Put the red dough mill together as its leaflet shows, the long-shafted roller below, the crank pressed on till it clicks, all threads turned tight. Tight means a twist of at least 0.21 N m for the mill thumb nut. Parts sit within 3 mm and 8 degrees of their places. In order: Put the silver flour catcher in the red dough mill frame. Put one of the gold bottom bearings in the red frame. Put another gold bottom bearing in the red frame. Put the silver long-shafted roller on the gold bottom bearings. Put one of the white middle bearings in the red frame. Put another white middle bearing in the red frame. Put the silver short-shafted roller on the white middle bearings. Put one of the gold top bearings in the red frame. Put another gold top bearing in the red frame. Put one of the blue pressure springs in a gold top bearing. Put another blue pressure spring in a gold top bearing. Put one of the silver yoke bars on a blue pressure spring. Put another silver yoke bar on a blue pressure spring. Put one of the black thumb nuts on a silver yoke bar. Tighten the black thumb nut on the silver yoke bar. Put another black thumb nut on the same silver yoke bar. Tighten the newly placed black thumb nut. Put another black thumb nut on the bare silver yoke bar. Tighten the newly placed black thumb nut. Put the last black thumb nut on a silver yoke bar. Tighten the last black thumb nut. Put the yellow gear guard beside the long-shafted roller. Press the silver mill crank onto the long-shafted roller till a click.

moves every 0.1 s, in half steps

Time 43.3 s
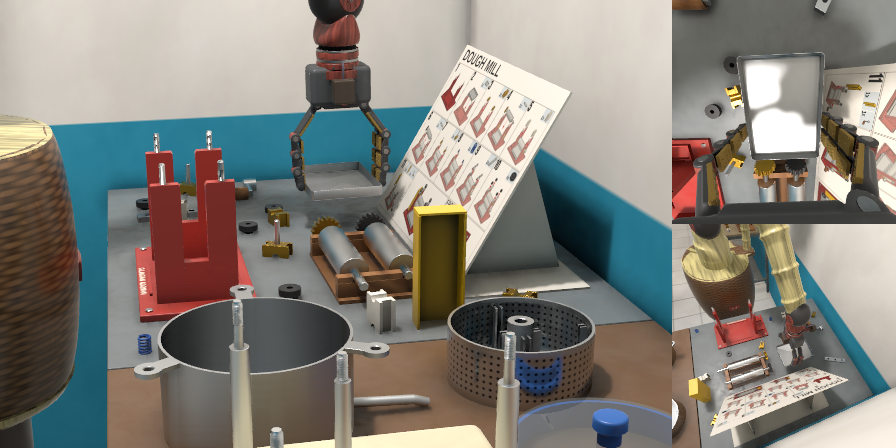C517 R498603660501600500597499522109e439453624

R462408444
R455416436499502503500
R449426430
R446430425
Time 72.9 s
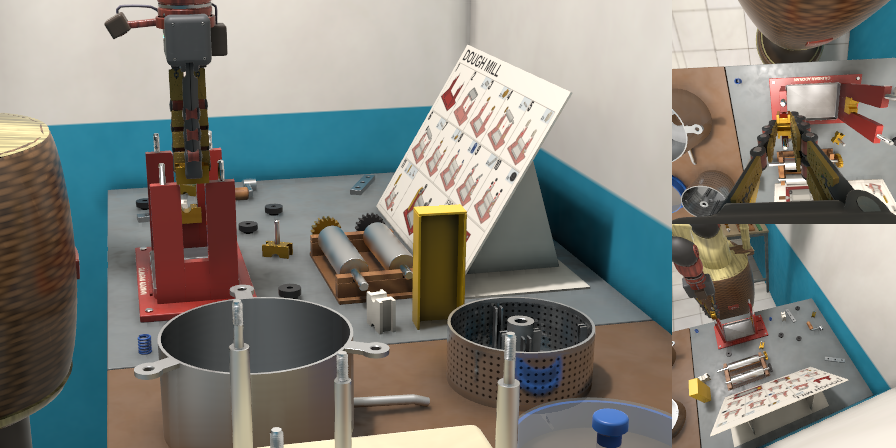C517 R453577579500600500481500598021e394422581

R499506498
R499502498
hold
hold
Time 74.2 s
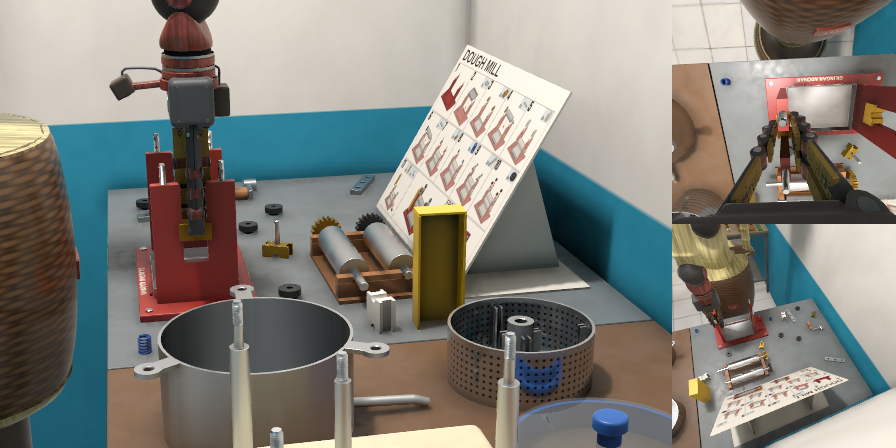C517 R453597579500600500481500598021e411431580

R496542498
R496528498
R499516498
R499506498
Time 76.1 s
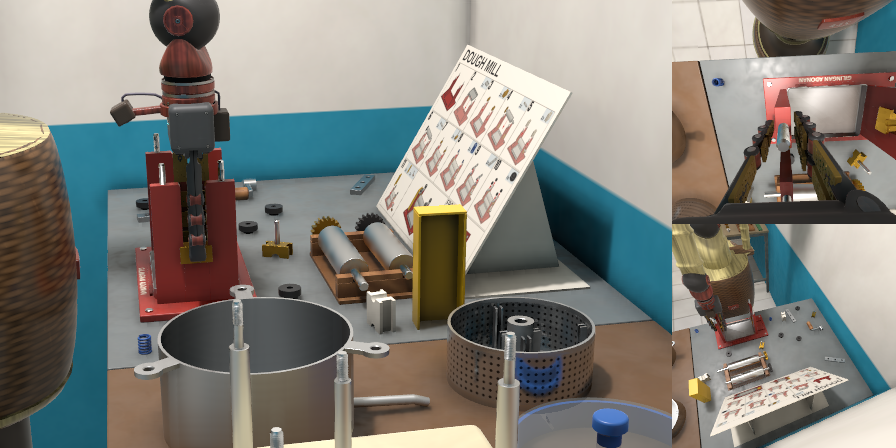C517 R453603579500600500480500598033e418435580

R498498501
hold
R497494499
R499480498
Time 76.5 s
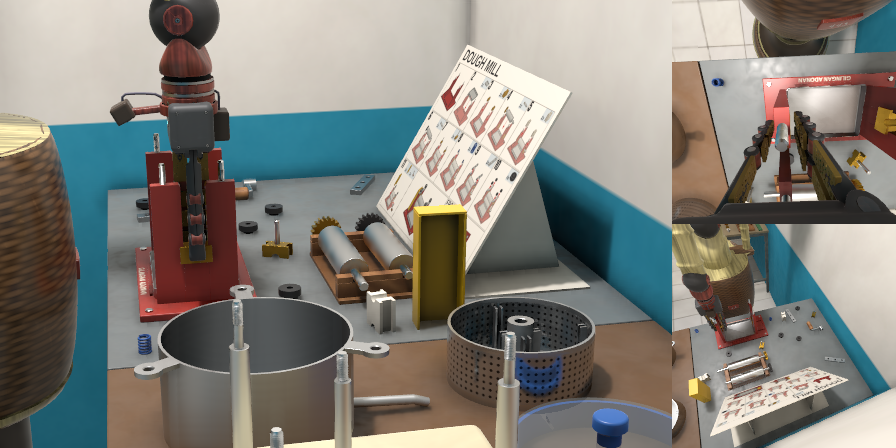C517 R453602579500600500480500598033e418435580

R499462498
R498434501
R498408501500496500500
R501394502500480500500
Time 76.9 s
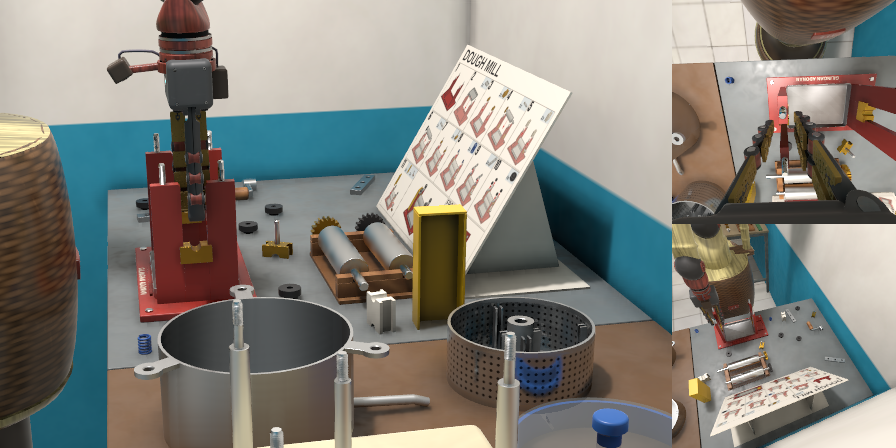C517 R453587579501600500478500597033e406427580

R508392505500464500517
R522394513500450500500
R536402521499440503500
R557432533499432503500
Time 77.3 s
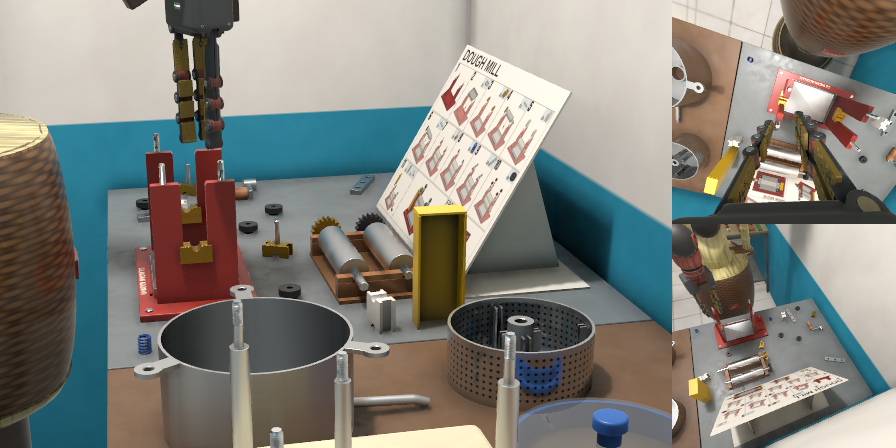C517 R459566583501600500443501582038e389419582

R576466546501426502500
R585508552501422502500
R583538550500422500500
R573558545502426499500
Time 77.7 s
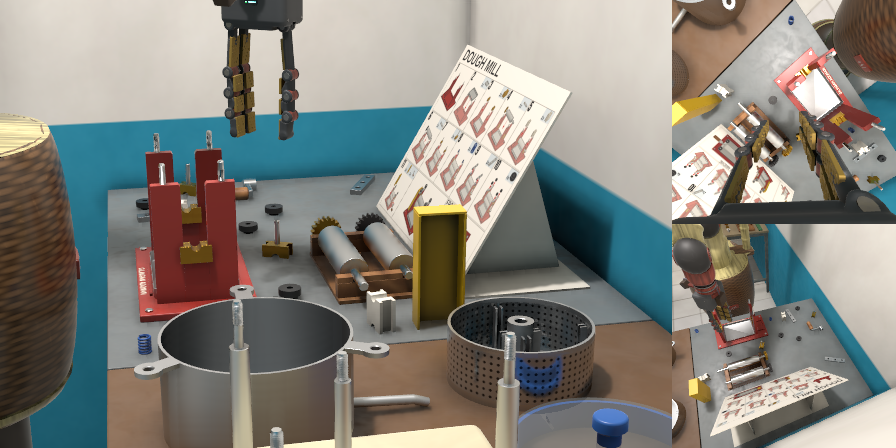C517 R477570594499600500408500538050e404423585

R567566542503428498500
R560572539503432498500
R559578537501440497500
R558582535501450497500
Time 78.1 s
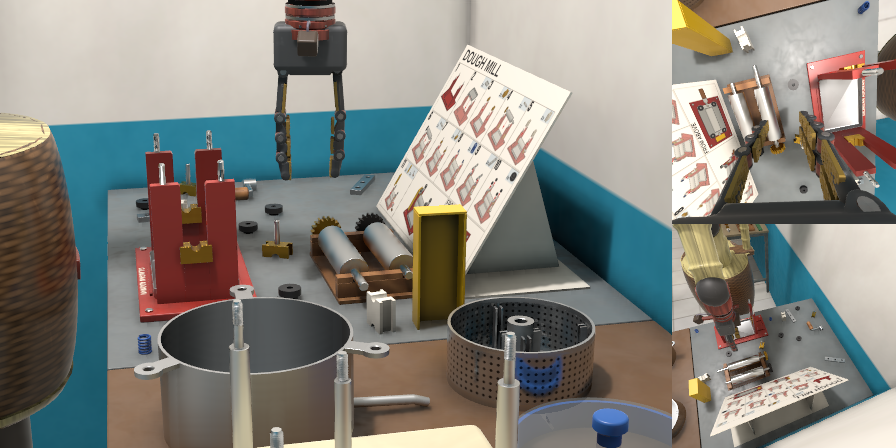C517 R491586602499600500400499492050e424433590

R553584531501462497500
R539576523502478499500
R525564515
R511544507502500496500
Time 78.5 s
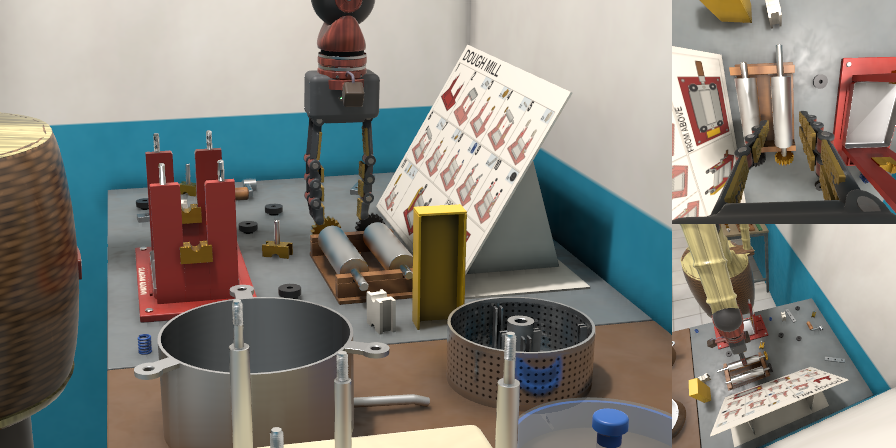C517 R499601607498600500402498478050e439446595

R501526502
R499510498
hold
R499498498
hold
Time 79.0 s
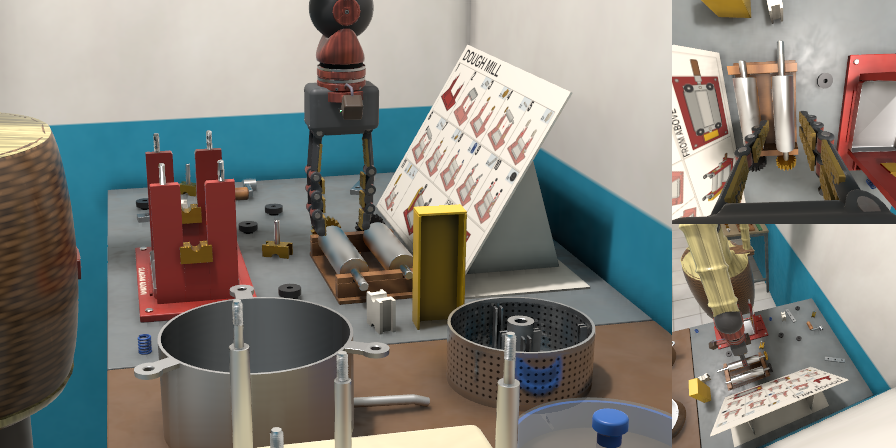C517 R499604607500600501402500479050e441448595

R497500499
R497510499
R497524499499500498500
R499536498
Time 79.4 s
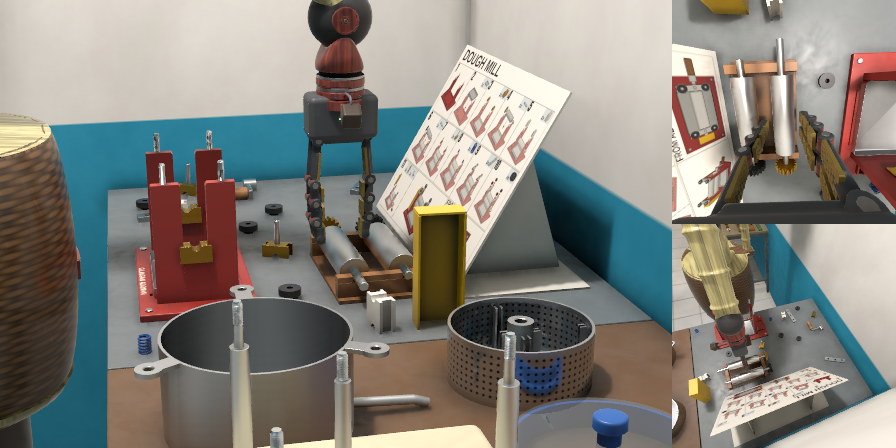C517 R499608607500600500402500479050e442450596

R499540498
R499532498
R497522499
R497508499
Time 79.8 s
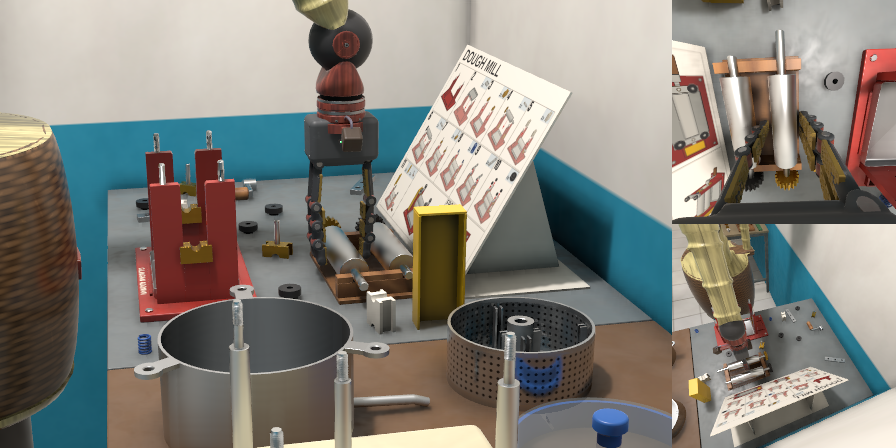C517 R499615607500600500402500479050e446455596

hold
hold
R499498498500498500480
hold
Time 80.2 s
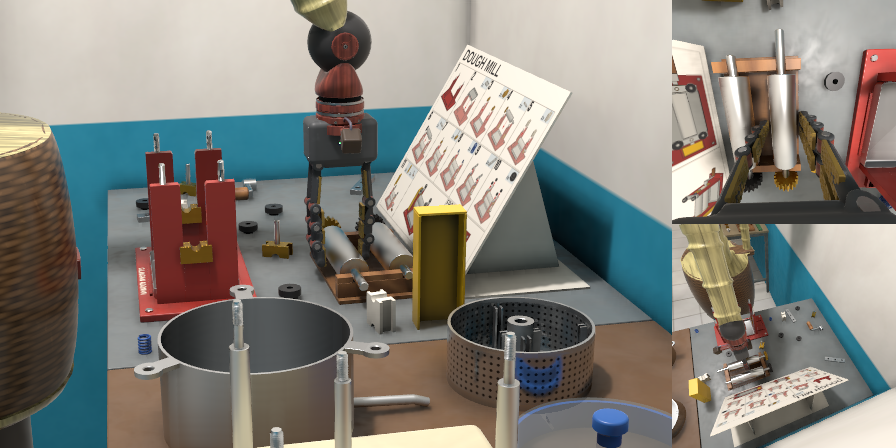C517 R499615607500600500402500478050e446455596

R499498498500500500500
hold
hold
hold
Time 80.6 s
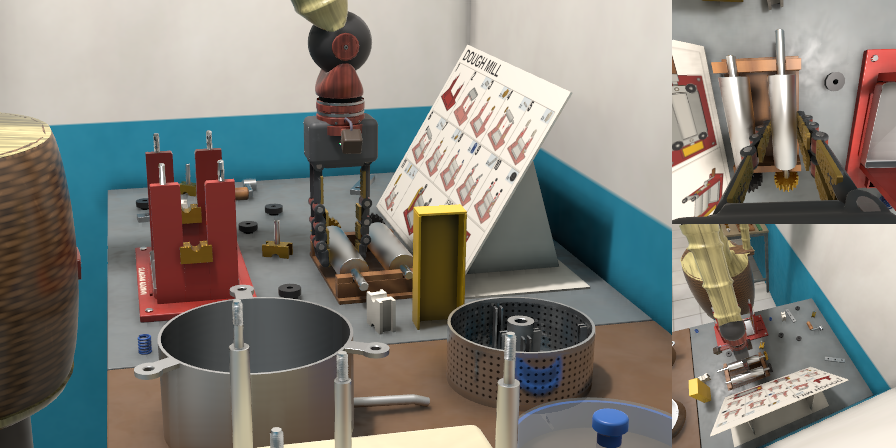C517 R499615607500600500402500478039e446455597

hold
hold
hold
hold
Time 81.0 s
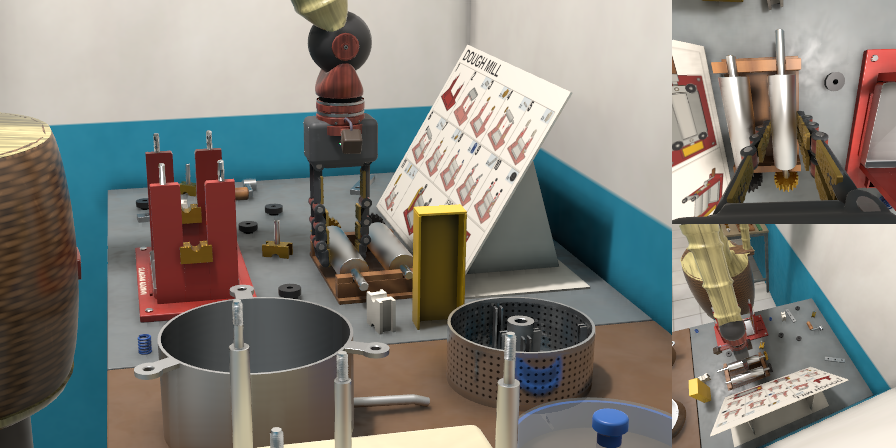C517 R499615607500600500402500478039e446455597

hold
hold
R497480499
R497462499
R490428499
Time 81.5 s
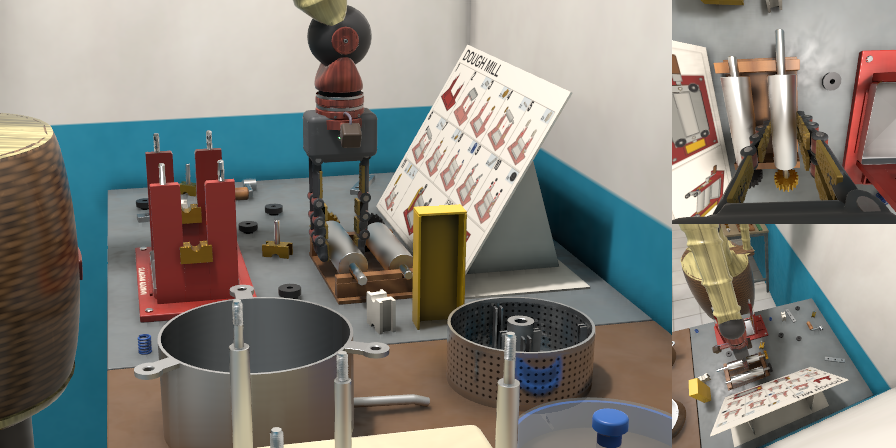C517 R499612607500600500402500478039e445454596

R477402497
R459386494
R448388494
R442396493500502500500
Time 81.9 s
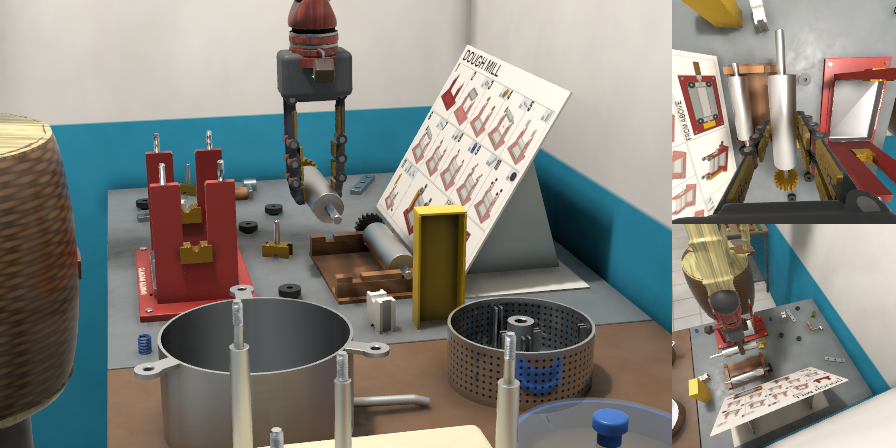C517 R489590606501600500402501478039e430438594

R438404493
R435408492
R430410493
R425416491
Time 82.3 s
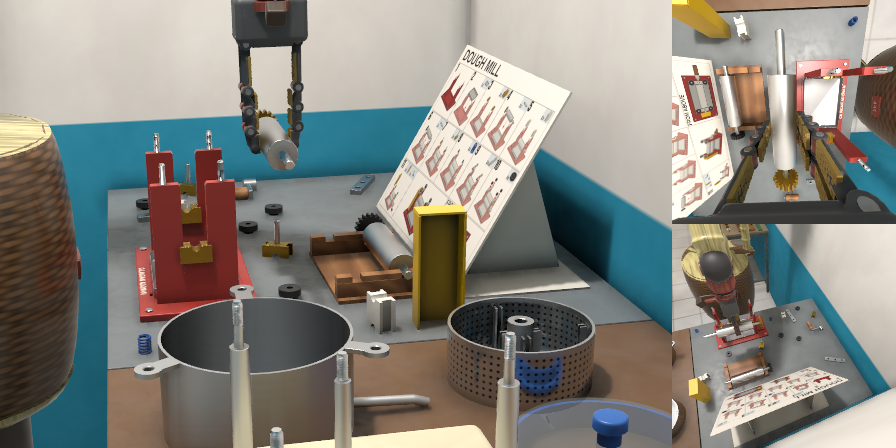C517 R475573605501600500402501479039e409426590

R417424489
R409444489
R405472489501502502500
R419520490
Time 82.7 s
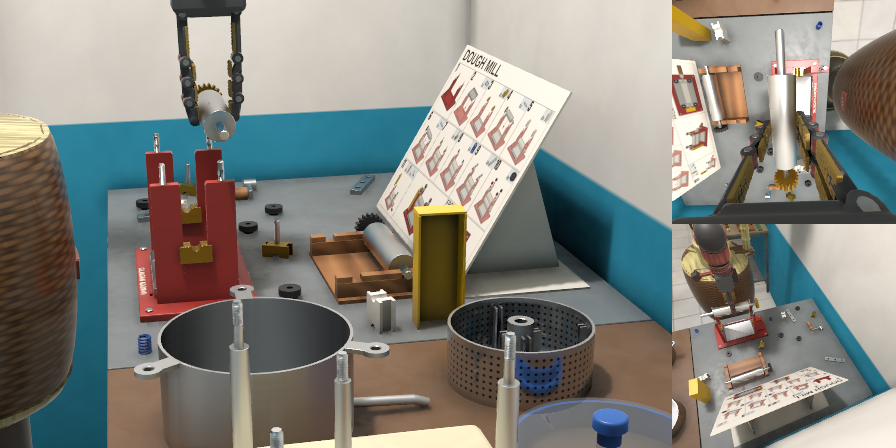C517 R455566603501600500402501480039e388419586

R439562492
R464586494498500501500
R481588495
R492576498
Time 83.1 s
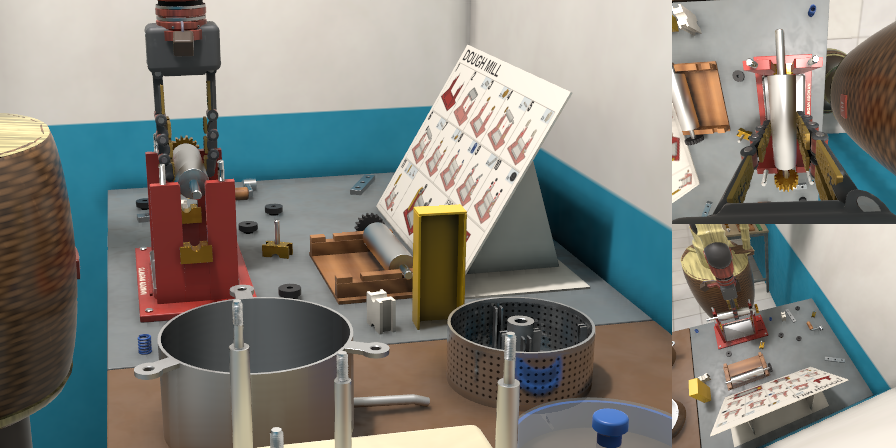C517 R449586602500600500402500480039e397424589

R493560497
R495536496
R498516497
R499500498
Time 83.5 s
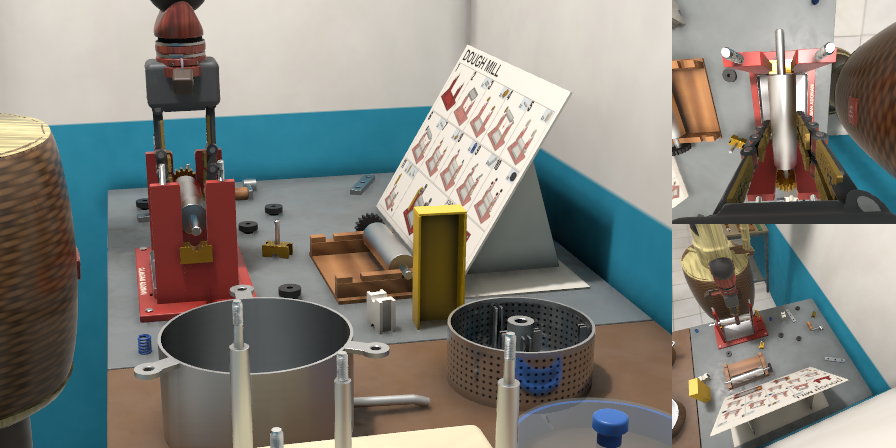C517 R448595602501600500402501480039e407430591

hold
R499490498
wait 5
R500490496
hold
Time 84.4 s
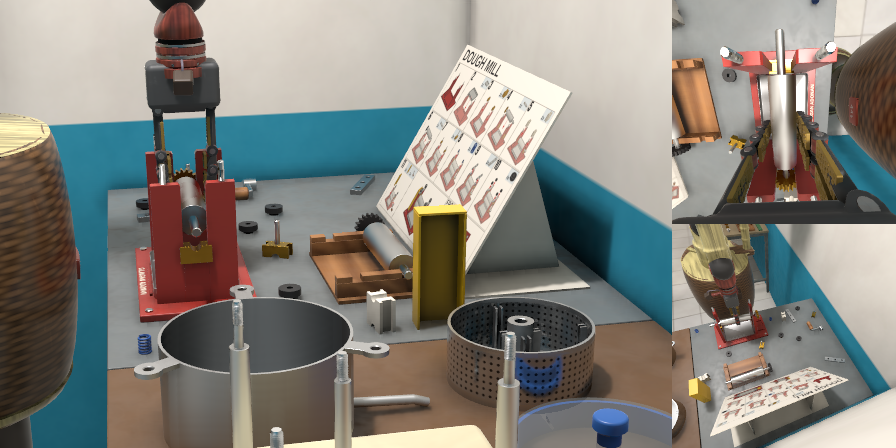C517 R448595602501600500402501480039e408430591

R499490498
hold
R499492498
R499500498
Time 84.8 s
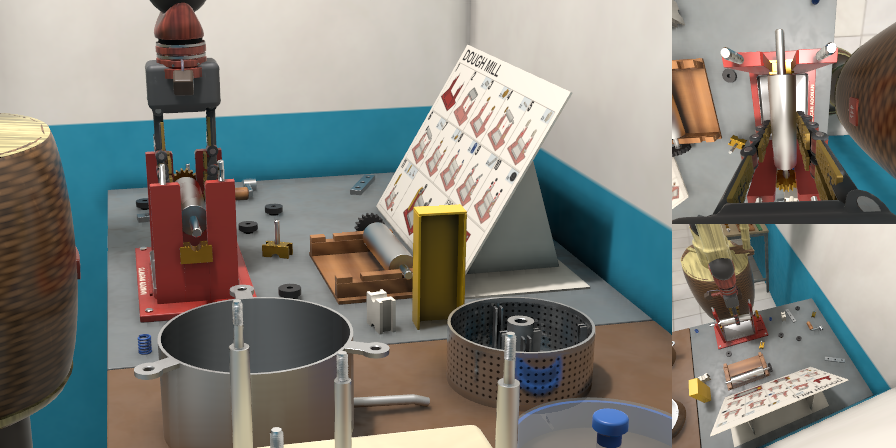C517 R449595602501600500402501480039e408430591

R499510498503500501500
R499516498
R498516497
R499510498
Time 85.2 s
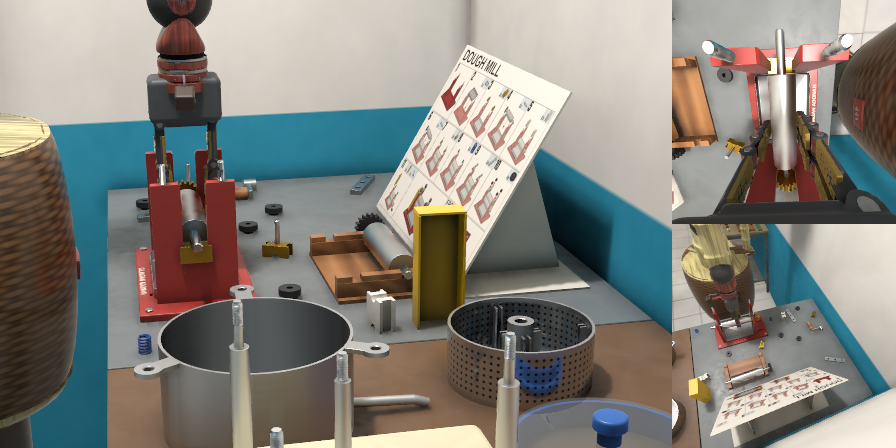C517 R449600602500600501402500480039e413433592

R497502499
R497496499
hold
hold
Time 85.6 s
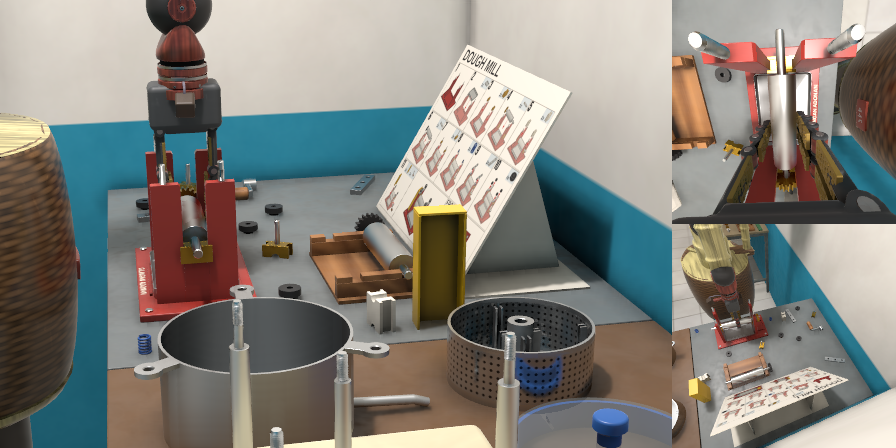C517 R449602602500600500402501480039e414434593

R499498498500500500512
hold
hold
hold
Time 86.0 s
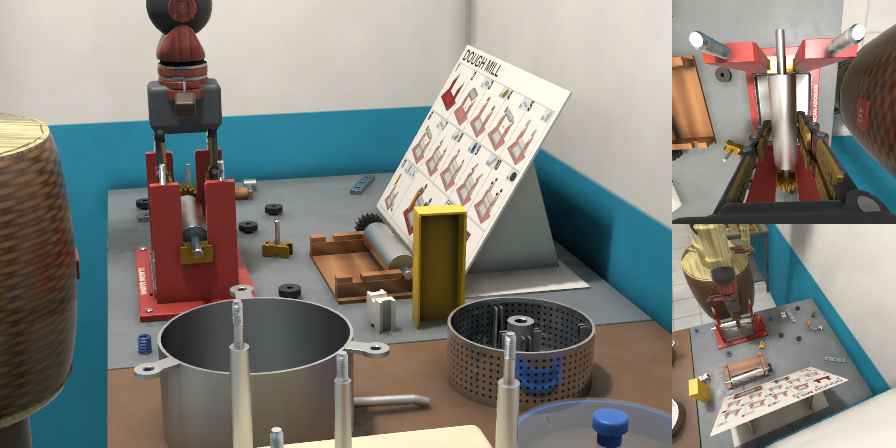C517 R449602602500600500402501480044e414435593

hold
hold
hold
hold
R498484497
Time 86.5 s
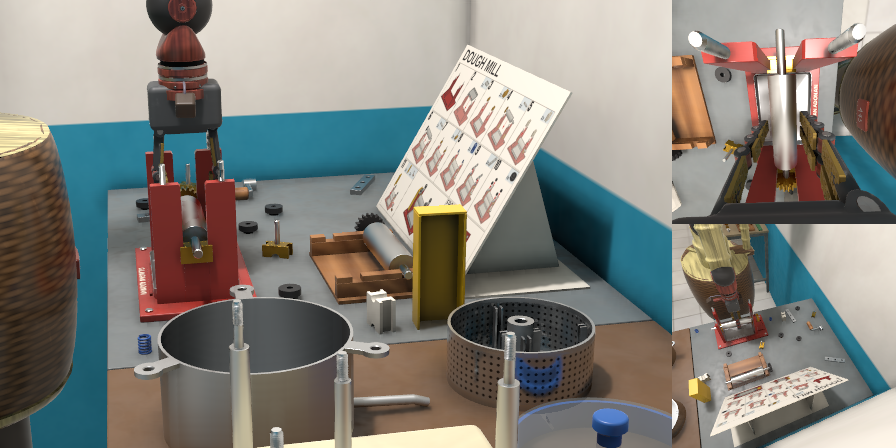C517 R449602602500600500402500480051e414435593

R498464497500502500500
R497436499500508500500
R498412504500516500487
R496400509500528500500
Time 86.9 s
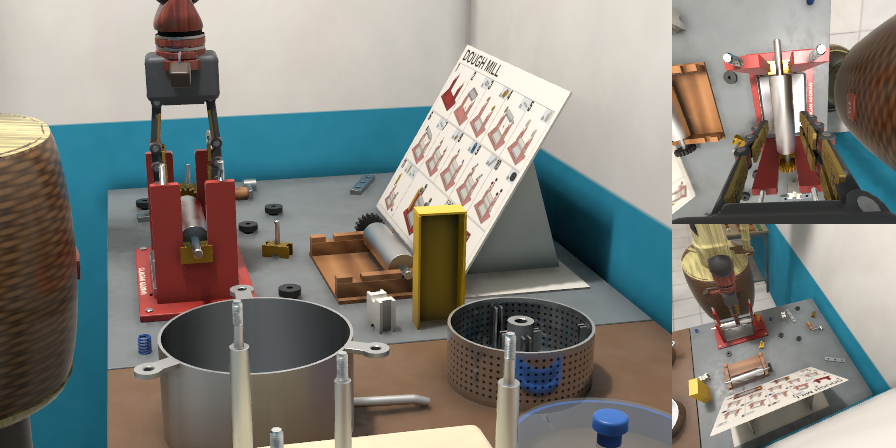C517 R448590602501600500401501486051e403427590

R494398517501540502500
R490404534501550502500
R487414552501556502500
R483438573499562503500
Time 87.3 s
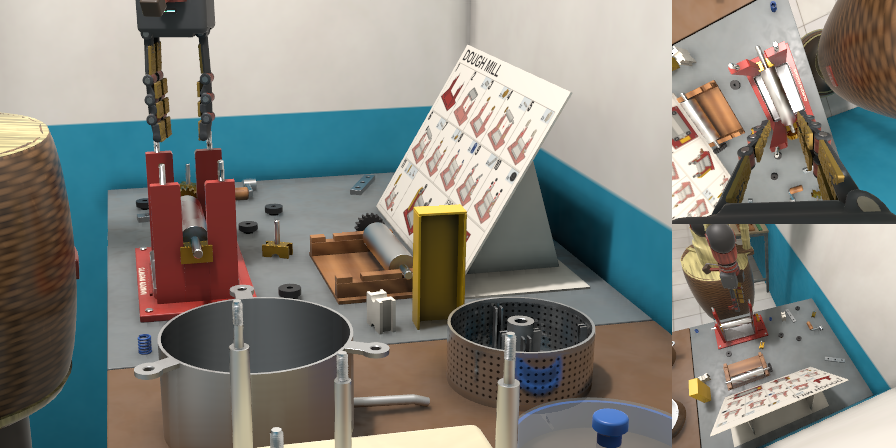C517 R446570609501600500402501520041e385419587

R479464589501566502500
R476494596501568502500
R474516597501570502500
R475534594503570501500
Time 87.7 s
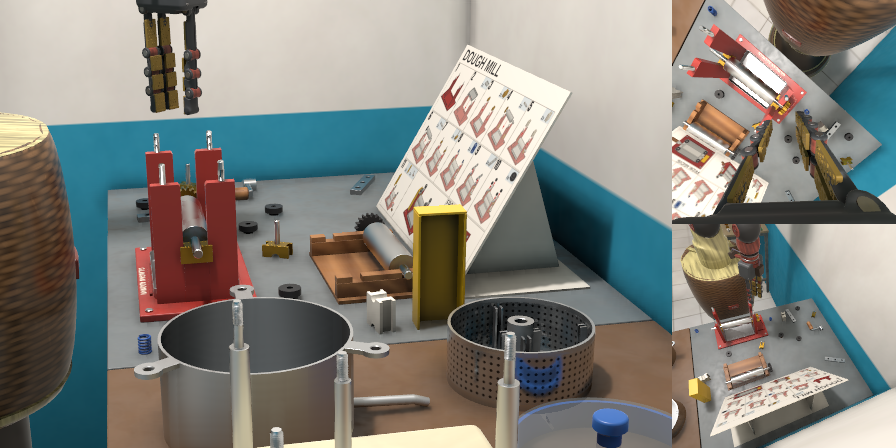C517 R442568629501600499424501565038e385419592

R476546589503568501500
R476556582503564501500
R477562579503562501500
R478568573503556501500
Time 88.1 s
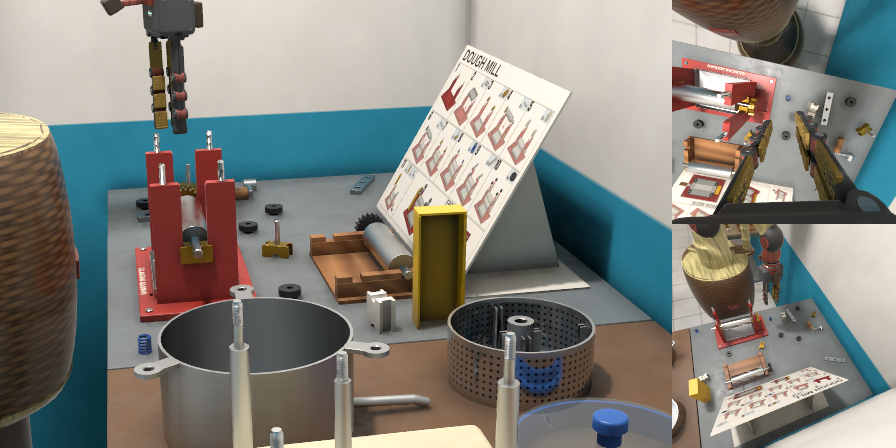C517 R438579647501600498462502592038e394425606

R480572568503550501500
R481578562504538500500
R483580554504526500500
R488572538502514499500
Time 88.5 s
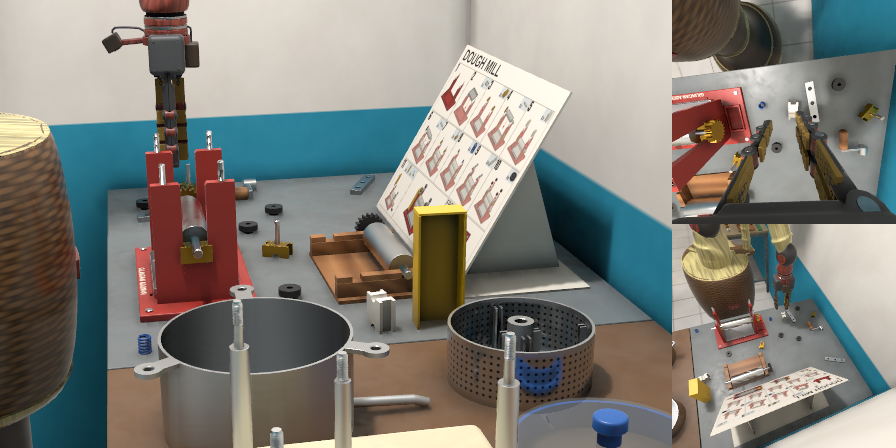C517 R434596661500600499489501599038e403435622

R492562521
R495544508
R497526499
R499510498
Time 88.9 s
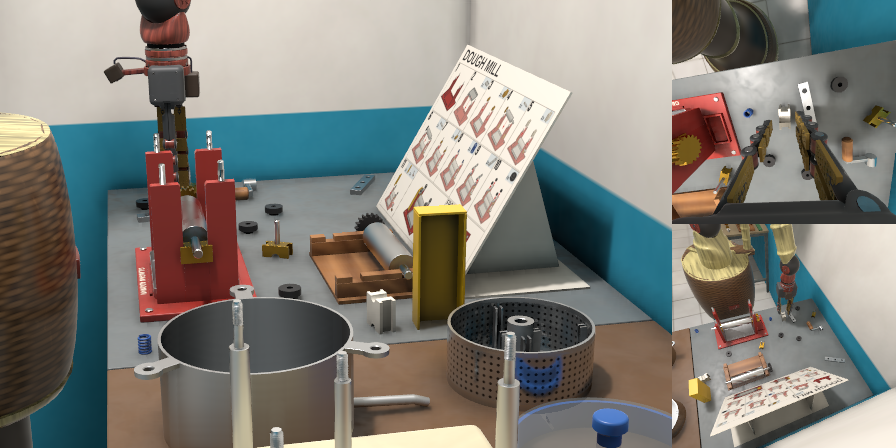C517 R434606665501600499492501600038e407442630

hold
hold
hold
R497506499503500501500
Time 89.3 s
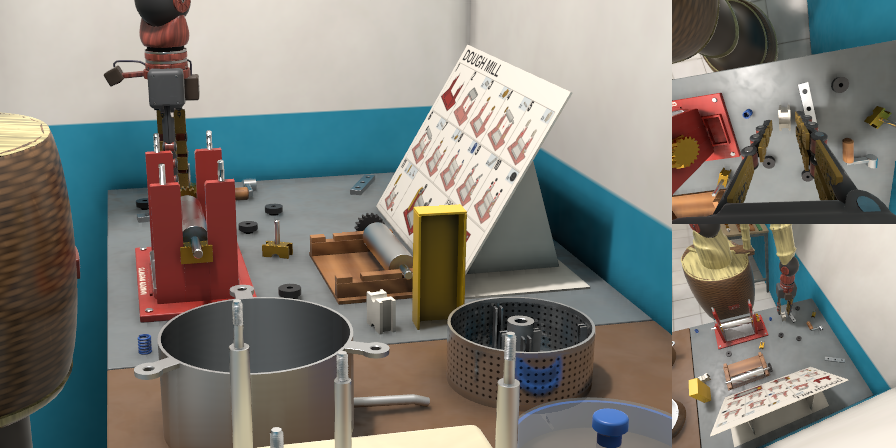C517 R434607665501600499492501600038e407442630

R496516498
R496526498
R499528498502500499500
R500524500
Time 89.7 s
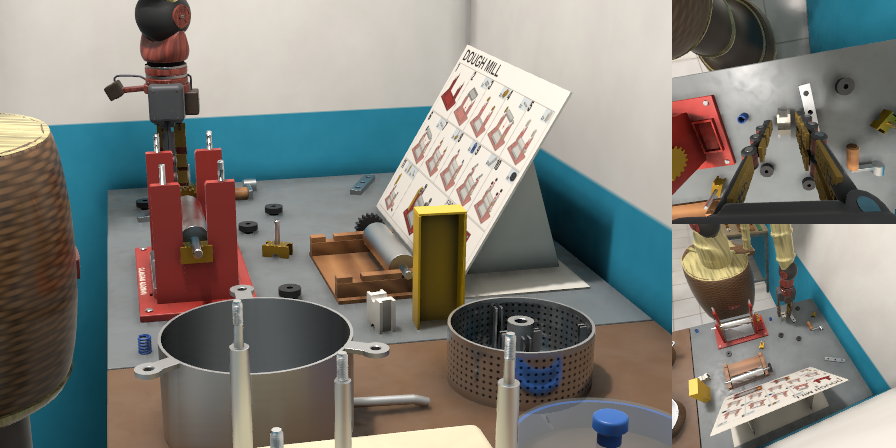C517 R433613665500600500492500600038e409446633

R498514497
R498504497
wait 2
R499496498500500500473
hold
